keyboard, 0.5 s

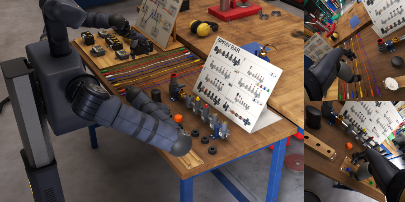R -17 1073 1452, 5 100 2, 89 -5 46, 24, tips 15 27 124, 24 67 126, 7 66 126, -10 40 66, -21 39 60. L -103 923 1824, 0 100 0, -80 0 -61, 60, tips 15 -9 124, 24 -84 125, 6 -85 126, -10 -40 66, -21 -39 60. Base. Camera 1985, -3 55 84, 100 5 0

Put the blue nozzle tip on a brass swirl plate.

R> a2 f7 s1 L> x1
